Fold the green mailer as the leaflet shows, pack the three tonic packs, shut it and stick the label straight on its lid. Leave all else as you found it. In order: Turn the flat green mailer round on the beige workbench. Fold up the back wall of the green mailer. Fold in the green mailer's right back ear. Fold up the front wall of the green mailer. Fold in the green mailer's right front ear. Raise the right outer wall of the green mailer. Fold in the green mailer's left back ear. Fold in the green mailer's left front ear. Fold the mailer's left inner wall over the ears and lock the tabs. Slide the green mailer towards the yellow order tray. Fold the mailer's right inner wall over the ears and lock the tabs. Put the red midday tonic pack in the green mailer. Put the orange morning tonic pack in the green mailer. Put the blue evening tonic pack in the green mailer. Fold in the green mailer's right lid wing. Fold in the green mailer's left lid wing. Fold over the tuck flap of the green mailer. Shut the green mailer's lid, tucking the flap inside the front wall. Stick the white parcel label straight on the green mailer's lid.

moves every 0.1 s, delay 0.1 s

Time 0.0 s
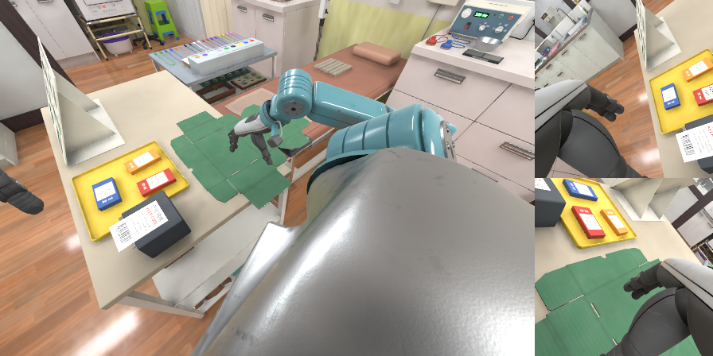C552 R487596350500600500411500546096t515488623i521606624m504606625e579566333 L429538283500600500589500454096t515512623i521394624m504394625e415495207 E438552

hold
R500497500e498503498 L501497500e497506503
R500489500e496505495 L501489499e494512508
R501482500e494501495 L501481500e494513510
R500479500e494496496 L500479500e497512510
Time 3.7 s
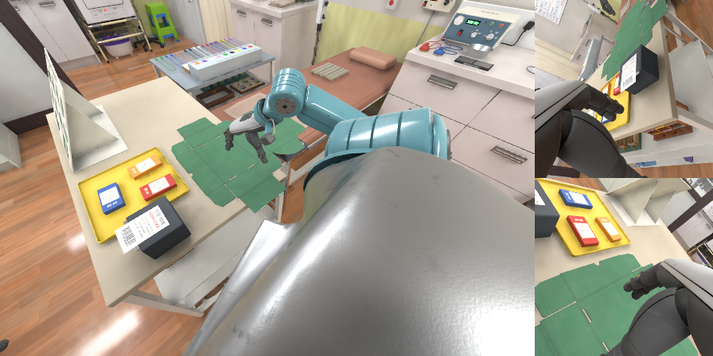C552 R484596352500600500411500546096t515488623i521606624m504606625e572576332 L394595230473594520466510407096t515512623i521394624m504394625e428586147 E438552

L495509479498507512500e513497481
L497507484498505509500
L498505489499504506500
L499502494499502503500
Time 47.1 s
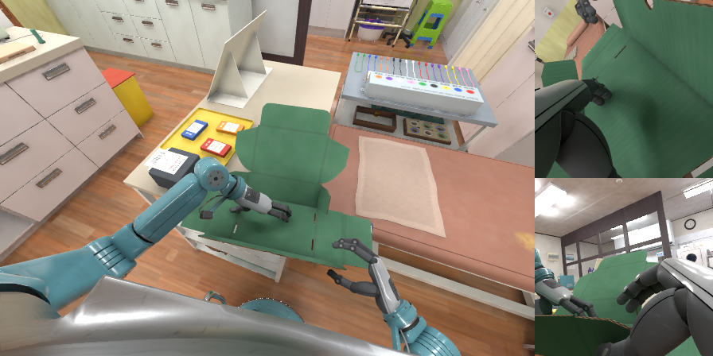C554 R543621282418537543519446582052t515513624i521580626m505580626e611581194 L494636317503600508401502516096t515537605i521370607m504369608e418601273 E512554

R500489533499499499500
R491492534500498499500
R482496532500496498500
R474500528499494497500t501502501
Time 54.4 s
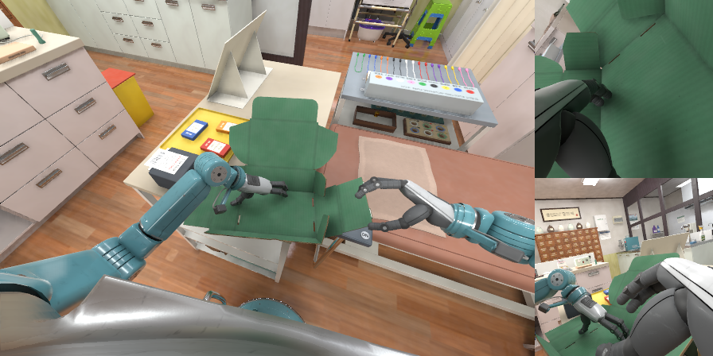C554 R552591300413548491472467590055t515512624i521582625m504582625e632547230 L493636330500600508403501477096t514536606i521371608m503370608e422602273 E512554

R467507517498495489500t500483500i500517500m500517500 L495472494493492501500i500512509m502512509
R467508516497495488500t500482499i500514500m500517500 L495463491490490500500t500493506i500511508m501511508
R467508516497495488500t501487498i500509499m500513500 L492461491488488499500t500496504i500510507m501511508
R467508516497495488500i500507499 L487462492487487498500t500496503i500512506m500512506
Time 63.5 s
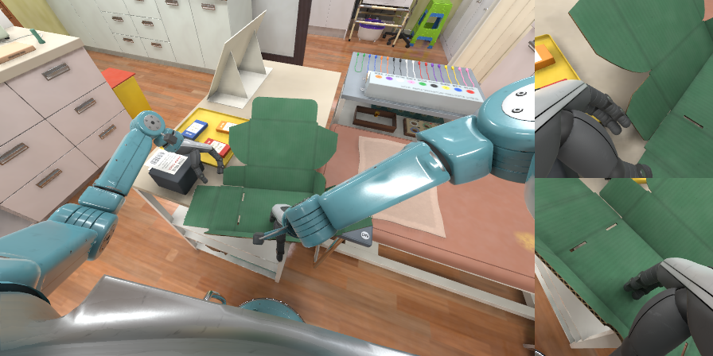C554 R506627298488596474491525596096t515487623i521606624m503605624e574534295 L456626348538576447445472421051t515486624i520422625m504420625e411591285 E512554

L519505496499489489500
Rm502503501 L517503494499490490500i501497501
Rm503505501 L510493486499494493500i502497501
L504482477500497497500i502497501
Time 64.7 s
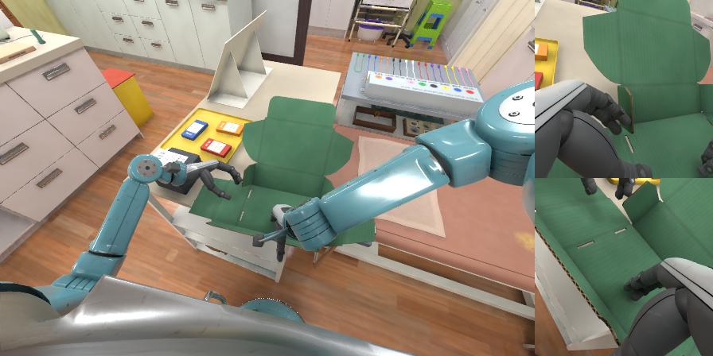C554 R506627298488596475492524597096t515487623i521606624m504603626e574535295 L476618330578555468472485405052t515486624i522419625m504420625e416605252 E512554

Rm503511499 L523510498499488489500
L521512501499489490500e522507479
Rm503511498 L513509501499492493500e512504487
Rm503512498 L501503501500497497500i499500500e499500495
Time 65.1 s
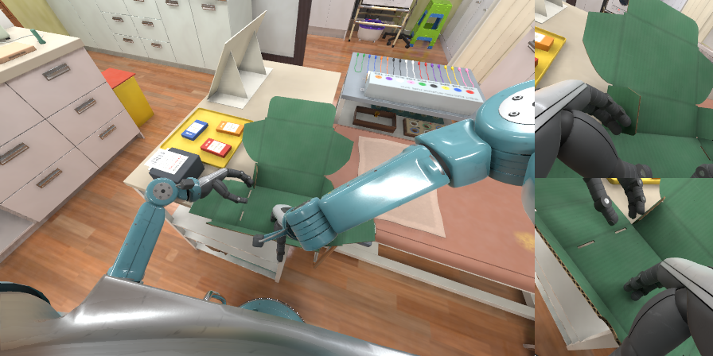C554 R506627298488596475492524597096t515487623i521606624m504604626e574534295 L485621330589541482486487402052t515486624i522420625m504420625e425608244 E512554

L482492502505501498500e482495499
Rm503512498 L465486500510503498500
L459489486512503497500i500500501
Rm503513498 L461495472512503497500
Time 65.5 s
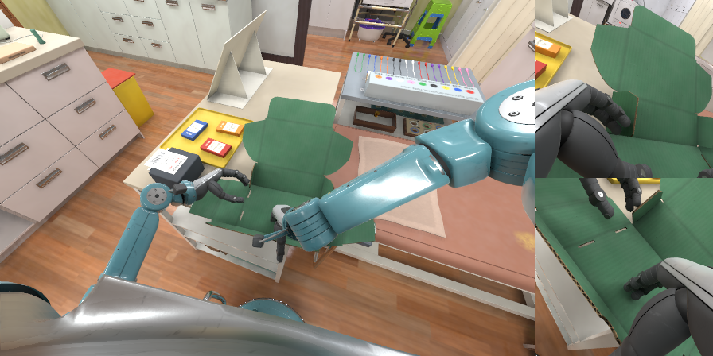C554 R506627298488596475492524597096t515487623i521606624m504606625e574534295 L476618329590540485485497401052t515486624i521420625m504420625e416605240 E512554

L464501466513503497500
L465505467514504497500
L466509470516505496500
L470512473517505495500
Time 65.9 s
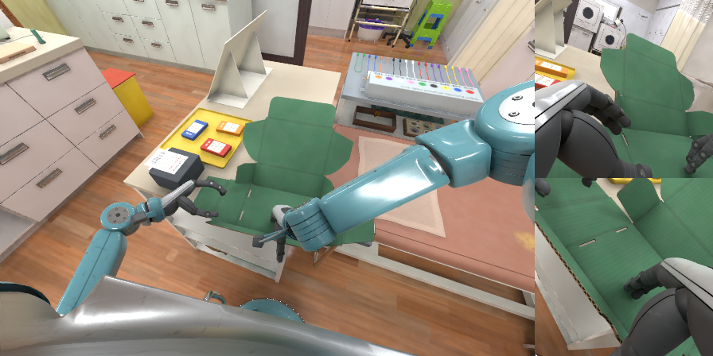C554 R506627298488596475492524597096t515487623i521606624m505606625e574535295 L461618315591539488481517403052t515486624i521420626m504420625e413602226 E512554

L482516472516504496500
Rm502512498 L496518472514504497500e507497484
L517510482513504497500e502498491
L532500496511503497500e503501500
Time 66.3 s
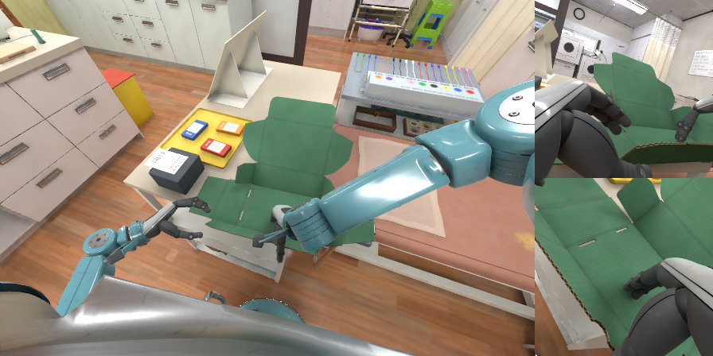C554 R506627298488596475492524597096t515487623i521606624m505606625e574535295 L456624303593536492477539411051t516486624i521420626m504420625e416601220 E512554

Rm502512499 L526491512507502498500e501504510
L511486524e497505519
L507486529
Rm501511499 L513490529
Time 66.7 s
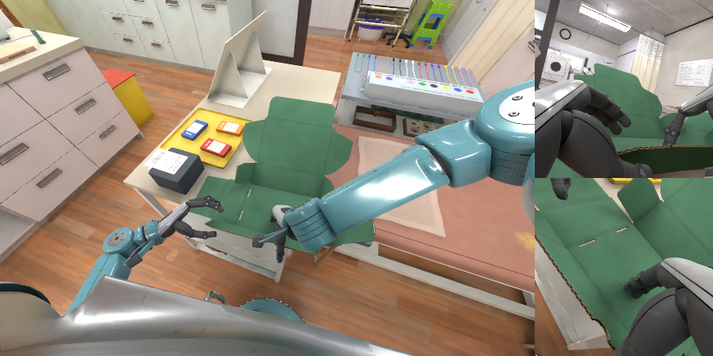C554 R506627298488596475492524597096t515487623i521606624m505607625e574535295 L464620309594534493476548416052t516486624i521420626m504420625e415603226 E512554

L521494526
L526497521
L530501513
L533504505t500497500e509504505
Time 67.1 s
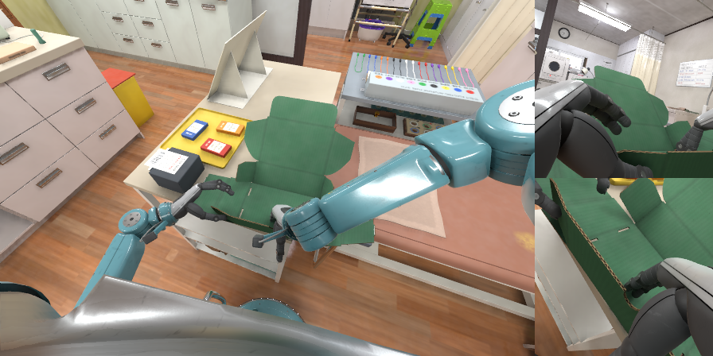C554 R506627298488596475491524597096t515487623i521606624m505611625e574535295 L473617319594534492476548415054t515489624i521420626m504420625e419606234 E512554

Rm500503499 L532508497e505502500
Rm499499500 L528510493t499496500e507501496
Rm499496501 L518508494t499496500e507501496
Rm499494502 L504502498
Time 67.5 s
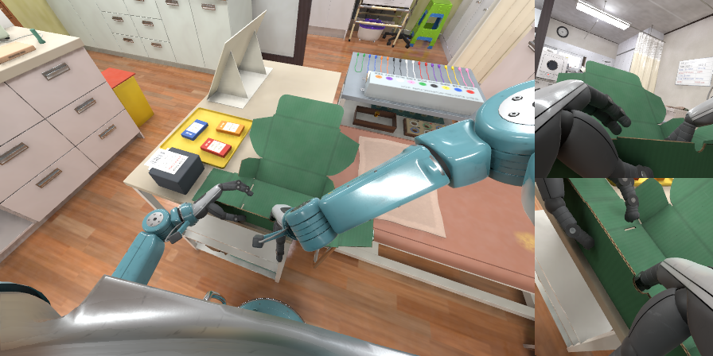C554 R505627298487596475491523597096t515487623i521606624m505617623e574535295 L486621317594534492476547415054t516489624i521420626m504420625e422606233 E512554

Rm499492503 L485493499505497498500t499495500e493497494
Rm498490503 L469486499510495495500e490495489
Rm498488504 L459490498512493493500t499496500e496496487
Rm498487504 L457498496512493493500e497497490
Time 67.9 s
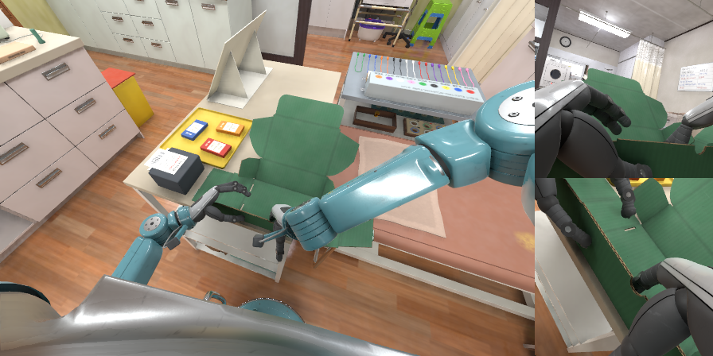C554 R505627298487596476491523597096t515487623i521606624m505615623e574535295 L478617316595531500482556419051t515485624i521420626m504420625e419605229 E512554

Rm498485504 L457505494512493493500t499499500e496497493
Rm498484504 L455509491513493493500t500502500e498498495
Rm498484503 L455508487513494493500e501500496
Rm498485503 L456506484512494494500e501500498
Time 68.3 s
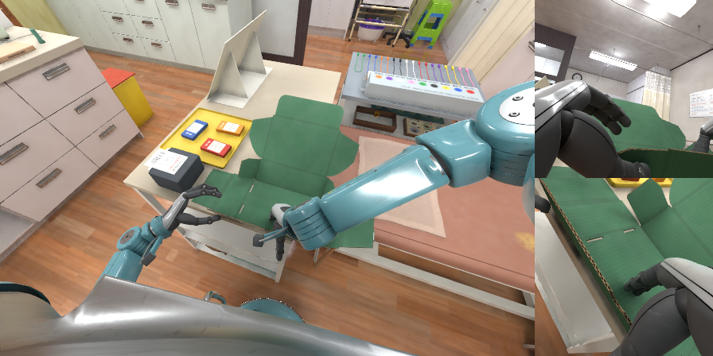C554 R505627299487596476490523597096t515488623i521606624m504610625e574535294 L459619314597520515497571430050t515485624i521420626m504420625e418604226 E512554

Rm499486503 L456505484512494494500e499500500
L458504484511494494500e498500504
L473502490507496496500e498500504
Rm499492502
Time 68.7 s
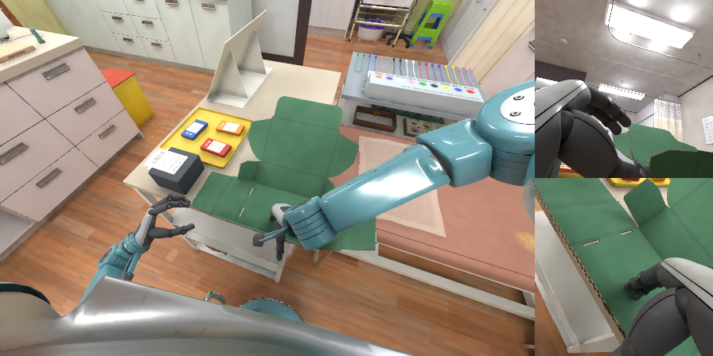C554 R505627298487596475490524597096t515488623i521606624m504603626e574534294 L441620307596508526509581443051t515486624i521420626m504420625e418604226 E512554

hold
Rm499494501 L501501500
Rm499495501
hold
Rm499496501
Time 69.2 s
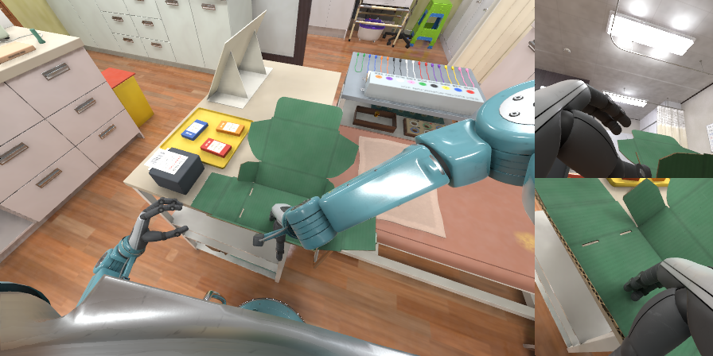C554 R505627298487596475490524597096t515488623i521606624m504604626e574535295 L441620307596507527509582443051t515486624i521420626m504420625e418604227 E512554

Rm499496502
Rm499497502
hold
Rm499498501
hold
Rm499498501
Rm499499501
hold
Rm499500501
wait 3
Rm499501502
hold
hold
Rm500501501
L501500501499501500500
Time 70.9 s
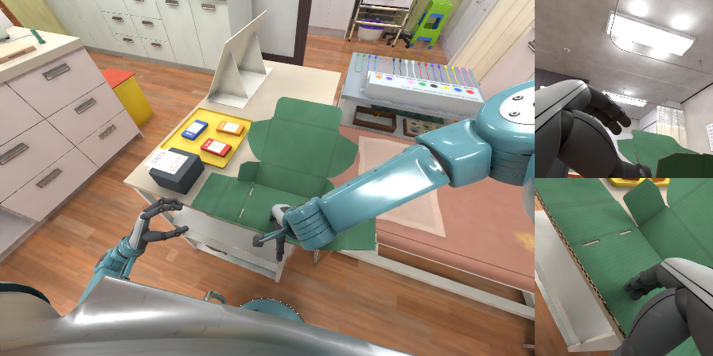C554 R505627298487596475491524597096t515488623i521606624m504605626e574534295 L441620307596507527509582443051t515486624i521420626m504420625e418604227 E512554

Rm500502500 L505501504492502501500
L510502507485503503500
Rm499503500 L513502508482503503500
L513502508481503503500
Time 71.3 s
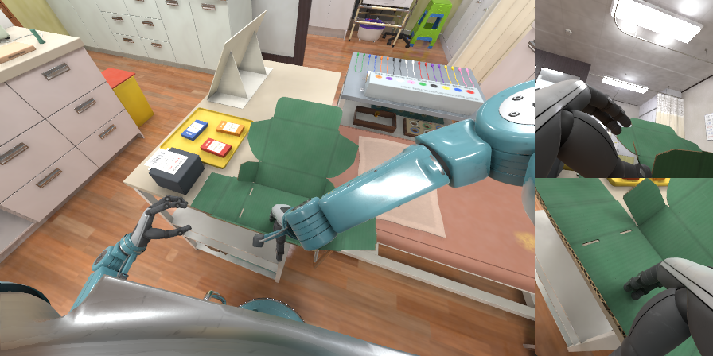C554 R505627298487596475491524597096t515488623i521606624m504605625e574535295 L444621309597514521505571430051t515486624i521420626m504420625e416602224 E512554

R501507497 L513502508481504503500
L513502509481504504500
L513502510481504504500e480491500
Rm500503501 L513502510481503504500e477490503
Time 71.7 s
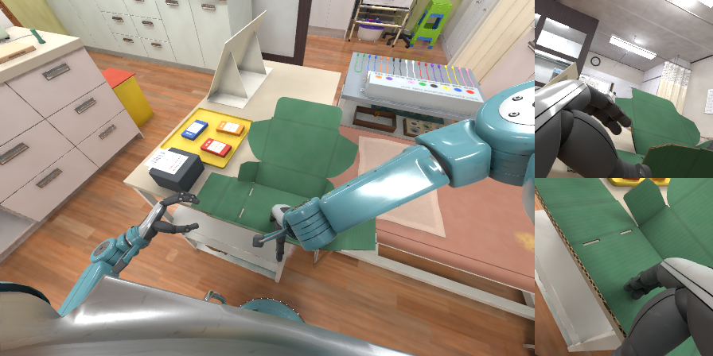C554 R505627298487596475491524597096t515488623i521606624m504606625e574535295 L450622312597524510497549413051t515486624i521420626m504420625e409599223 E512554

L513502511482503503500e477490507
L513502511482503503500
L513502512481504503500
L514502512481504504500
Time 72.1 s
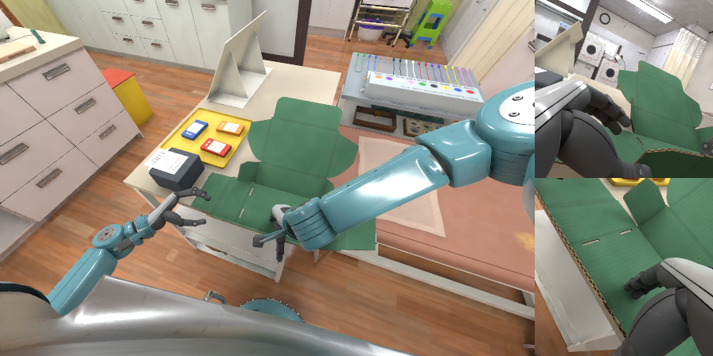C554 R505627298487596475491524597096t515488623i521606624m504606626e574535295 L455623316596529497490523403051t515486624i521420626m504420625e399595228 E512554

Rm499504500 L514503512482503504500
L514506512485503503500
L514511511491502501500
L512515510496500501500t501500500
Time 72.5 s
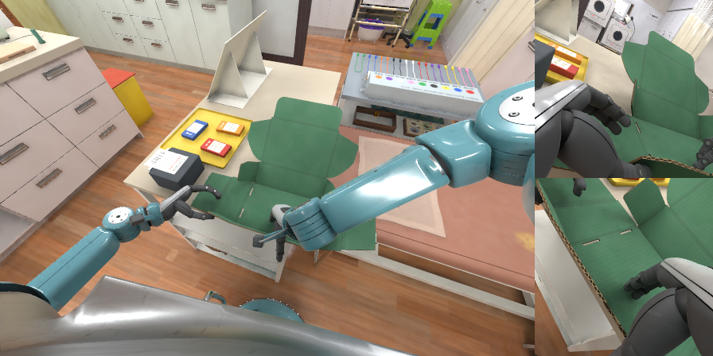C554 R505627298487596475491524597096t515488623i521606624m504606625e574535295 L461626321594531486485502401052t515487624i521420626m504420625e392592238 E512554

L508516506t501500500
L503514502
L500509495500496500500
L498504488500493500500
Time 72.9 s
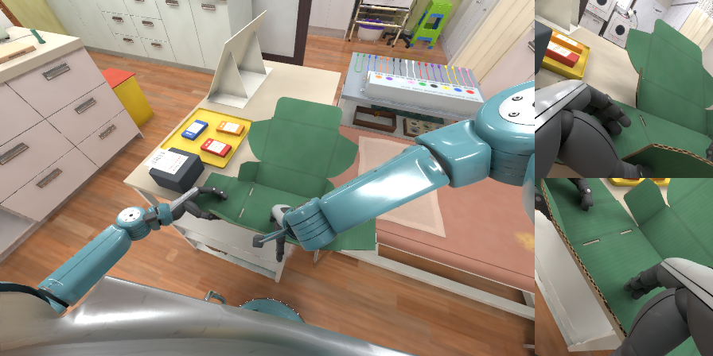C554 R505627298487596475491524597096t515488623i521606624m504606625e574535295 L463630322594531489488501401053t515488624i521420626m505419625e396595238 E512554

L498503483499491500500
Rm499504500 L498503483499490500500t500499500
L497503484499490500500m498504500
L498503483499491501500m498505500
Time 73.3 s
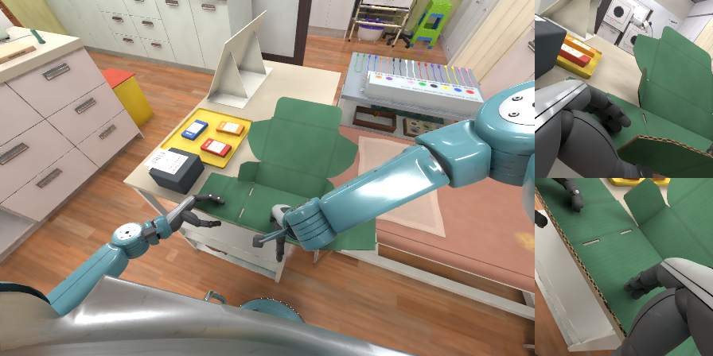C554 R505627298487596475491524597096t515488623i521606624m504606625e574535295 L463630316595530502501501400054t515487624i521420626m506417625e398594226 E512554

Rm499504501 L499503483499491501500m497505500e505494472
L499501484499491500500m497506500e506494473
R500507498496499497500 L497495489500494500500m497506500
R500507498497498494500e491505501 L495489495502498500500m498506499
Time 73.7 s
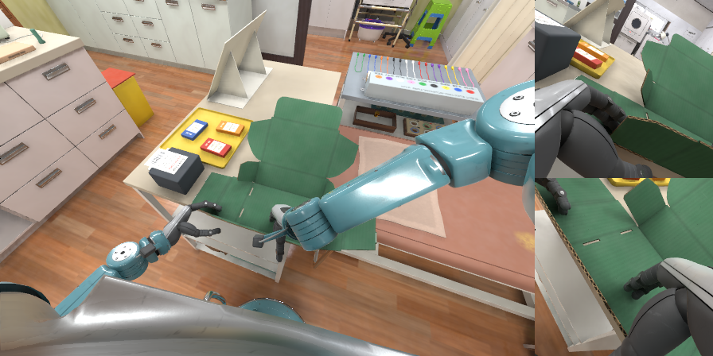C554 R505627298489596475490524597096t515488623i521606624m504606625e573534295 L462629310594531513513502401052t515487624i521420626m503420626e400591216 E512554

R499508498497498492500e490506502 L492488498507500500500m500502500
R500508497497498492500e489507502 L489491497513500500500m501498500
R500507497497498492500m500505500e490506502 L487495496517500500500
R500507498496499493500e491507501 L487496496518501499500
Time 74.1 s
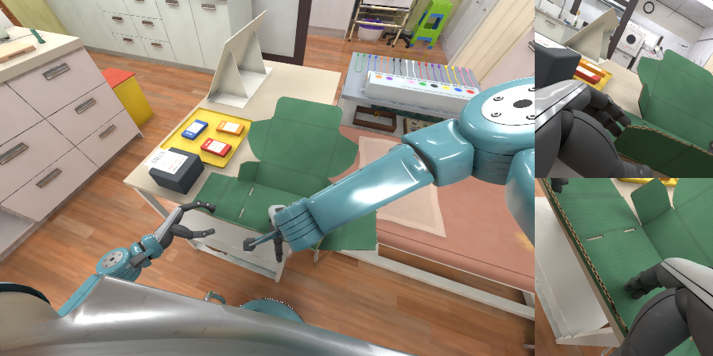C554 R505627297500597476490524597096t515488623i521606624m504607626e569536296 L458625309594529518513518403051t515487624i521420626m504421625e408593211 E512554

R501507498496499496500 L487497495518501499500
L487497495519501500500
R502507498 L487497495519500500500
L487497495519500499500
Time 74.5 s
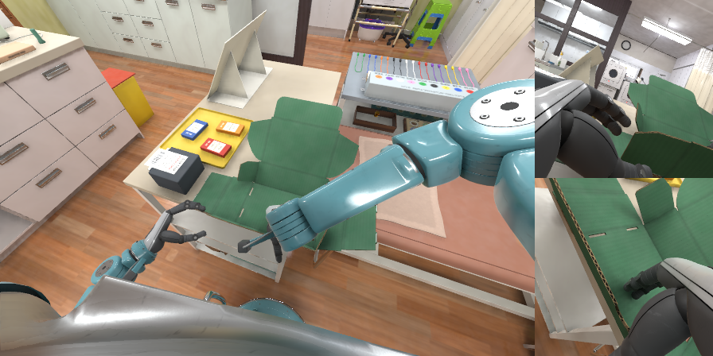C554 R505627297504597476490524597096t515488623i521606624m504607625e567536296 L452623307594522524512544411052t515487624i521420626m504420625e418598211 E512554

L486497494518501499500
Rm500504500 L486497494518501500500
L487498494519501500500
L487499494519501499500
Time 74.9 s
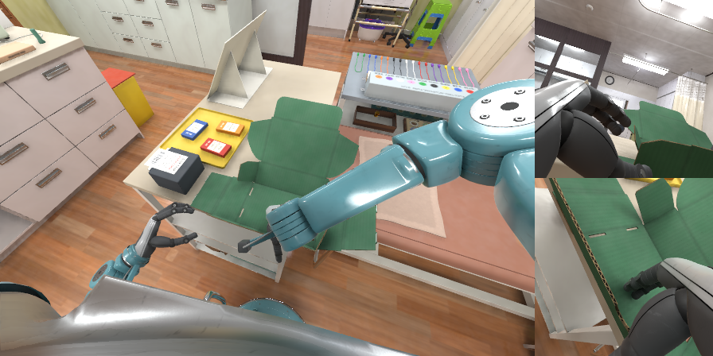C554 R505627298504597476490524597096t515488623i521606624m504607625e567536296 L446622304595515529512567427052t515487624i521420626m504420625e422601215 E512554

L487499494518501499500
L487499494517500500500
L492499497511500500500
L498500499
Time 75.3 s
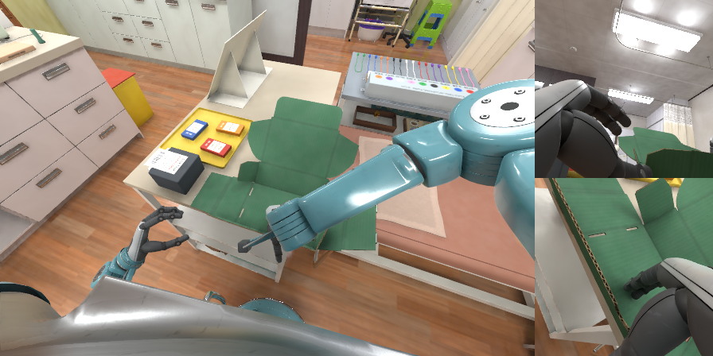C554 R505627298504597476490524597096t515488623i521606624m504606625e567536296 L441621301595507531512582444052t515487624i521420626m504420625e422603221 E512554

Rm500504499
hold
L501500503499501501500
Re502507499 L507496511498505506500e488497505
Rm499504501e504509499 L514491521497510511500
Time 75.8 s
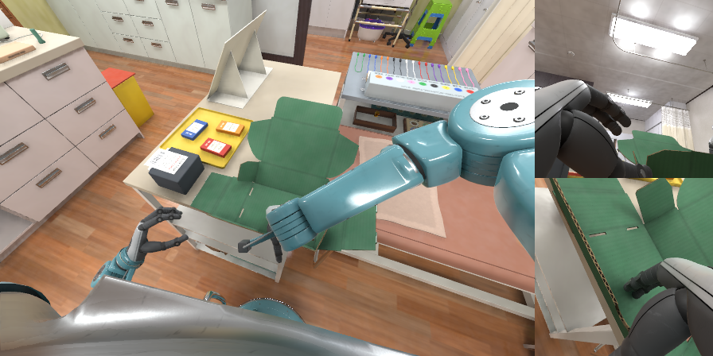C554 R505628297504597476490524596096t515488623i521606624m504607624e568537296 L442621302595508530510582444052t515487624i521420626m504420625e420603222 E512554

Re505510499 L517489525496512514500
Rm499503501e505512498 L518489526495512514500
Re506512498 L518488526495512514500
R502505499e505512498 L518489526496511515500
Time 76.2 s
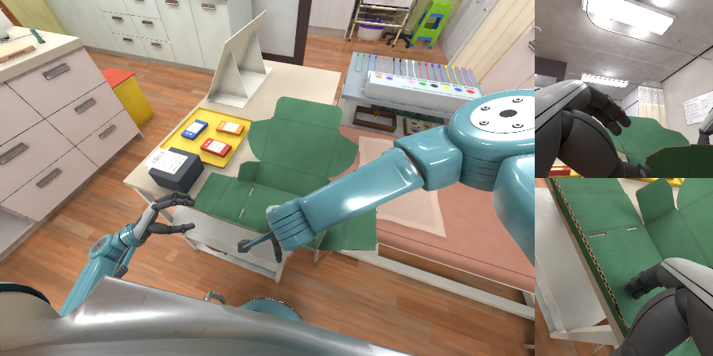C554 R505628298504597476490524596096t515487623i521606624m504607625e570540295 L450616313595531509481577439052t515487624i521420626m504420625e410602230 E512554

Rm500503501e505511498 L518490525496511515500
Re505512497 L518490525496512514500
R501505498 L519491524496511514500
Re504511498 L521493524496510514500
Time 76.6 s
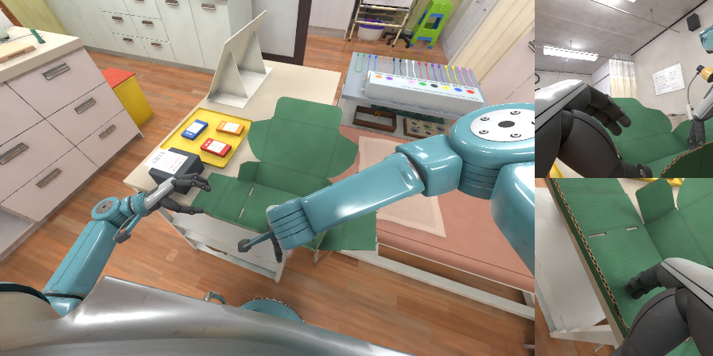C554 R505627298504597476490525596096t515487623i521606624m504607625e572543295 L456613322587548493458568440052t515487624i521420626m504420625e401599245 E512554

Re505512497 L527498523498508514500
Re504512497 L533503523500505515500
R502505498 L536506522501503515500
L536508519501503514500
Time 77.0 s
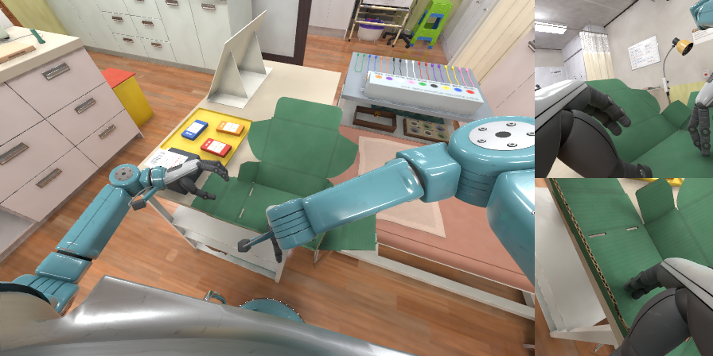C554 R505627297504597476490525596096t515487623i521606624m504607625e573547294 L468614331574565483438555444052t515487624i521420626m504420625e401597261 E512554

R501504499 L532510512501502510500
Rm499502500 L528512504500501505500
L524514498500500502500
L520514495500499501500
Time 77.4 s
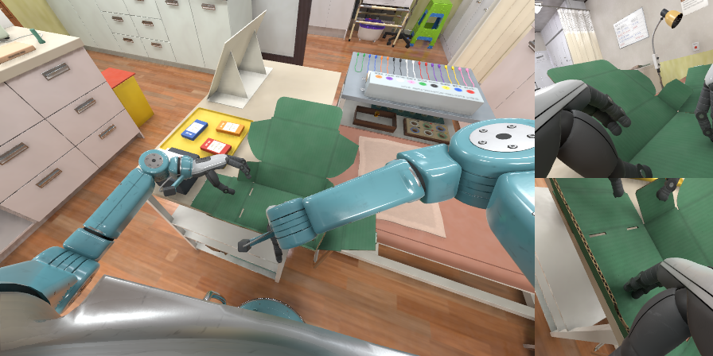C554 R505627297504597475490525596096t515487623i521606624m504607625e573546294 L481618335565574481430547446052t515487624i521420626m504420625e406598267 E512554

L508509492500494500500
Rm499501500 L497504489500489500500
L491501487500486500500
L490500487500486500500
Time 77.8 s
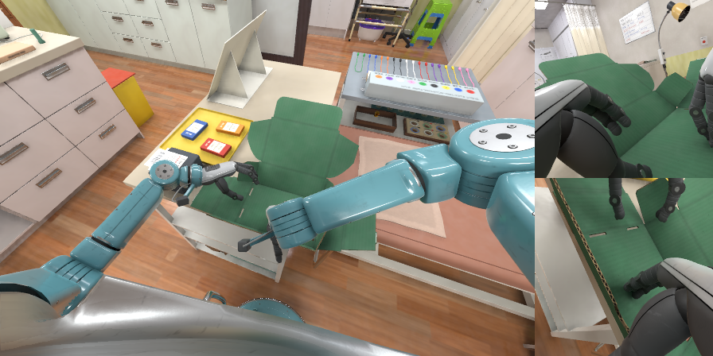C554 R505627297504597475490525596096t515487623i521606624m504607625e573547294 L483622331566575488436547439052t515487624i521420626m504420625e404599258 E512554

Rm500501501 L491500488500486500500
R501504499498501499500 L491499488500487500500
Rm500500501 L488496494501492500500
R501506499 L484493500
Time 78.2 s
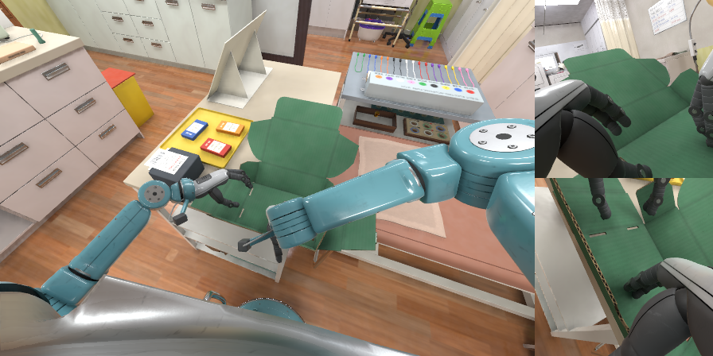C554 R505627297504597475490525596096t515487623i521606624m504607625e573547294 L479621326567574501449547428052t515487624i521420626m504420625e400598246 E512554

R502507499 L477491500
L473491495500500498500
Rm499501501 L473495489502499493500
L475499485504497489500
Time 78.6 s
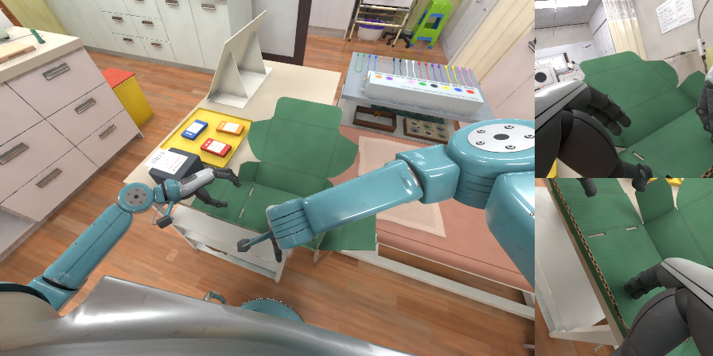C554 R505628298504597476490524597096t515487623i521606624m504606625e573547294 L468617324570572504452550428052t515487624i521420626m504420625e396595241 E512554

L477503483505496486500
L478504482506495484500
L478504482507495483500
L478504482507495483500
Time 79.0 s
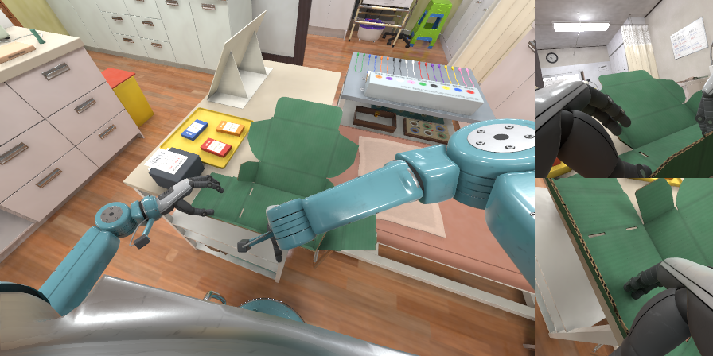C554 R505628298504597476490524597096t515487623i521606624m504606625e573547294 L460617318582556513468563430051t515486624i521420626m504420625e405598225 E512554

L478505482507496483500
Rm499502501 L479506482507496483500
L479506481506496483500
L479506481506496483500
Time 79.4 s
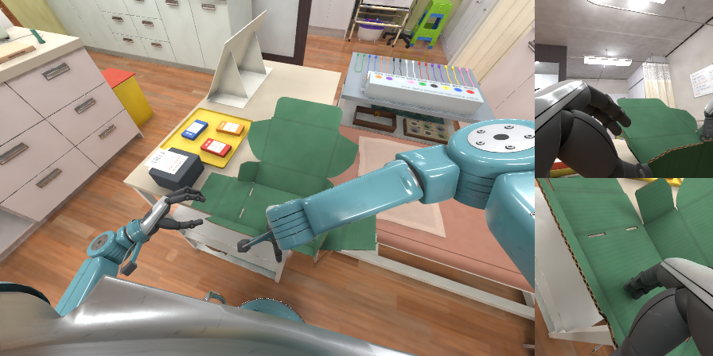C554 R505627298504597476490524597096t515487623i521606624m504606625e573547294 L450618309592529525493577437051t515486624i521420626m504420625e416601220 E512554

L479506482507495484500
R502507498 L481506484506496485500
L488504490504498490500
Rm498502500 L496502497
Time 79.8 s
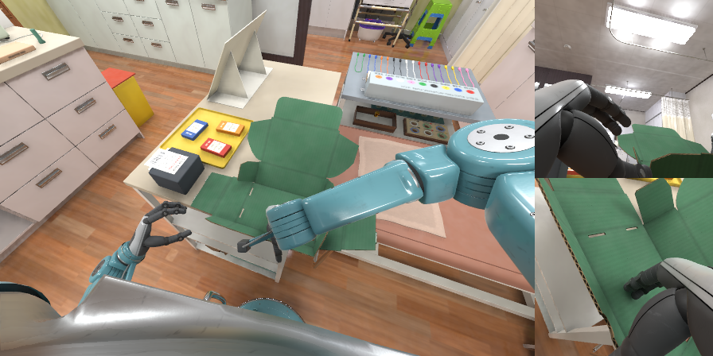C554 R505628298504597476490524597096t515487623i521606624m504606625e573547294 L442620303594509532512581443051t515486624i521420626m504420625e421603220 E512554

hold
hold
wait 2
Rm499502501
hold
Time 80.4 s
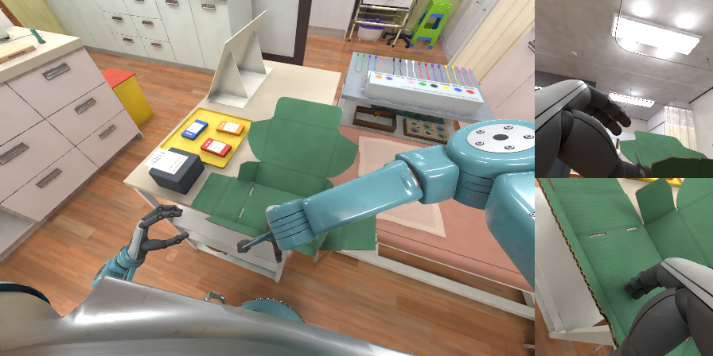C554 R505628298504597476490524597096t515487623i521606624m504606625e573547294 L442620303594507532513582444051t515486624i521420626m504420625e421603220 E512554

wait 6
Rm499503501
hold
hold
hold
R502505498 L506495512501505506500
R502504498 L511489524502509513500e479499517
R502503499 L513487531502511516500
R502503499 L514488530502512516500
